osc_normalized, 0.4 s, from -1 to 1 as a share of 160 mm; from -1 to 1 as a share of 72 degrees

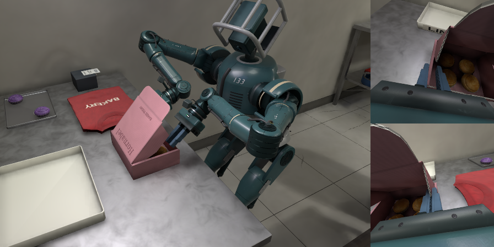R 472 -111 974, 97 1 -23, 2 -100 2, 2. L 443 110 960, 79 4 -61, 3 -100 -3, 18. Base. Camera 818 864 1596, -41 -72 -55, -87 49 1

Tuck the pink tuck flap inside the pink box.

[0.000, 0.000, 0.000, 0.000, 0.000, 0.000, 1.00, -0.005, 0.193, 0.019, 0.001, 0.054, -0.014, 0.67, 0.000, 0.000, 0.000]
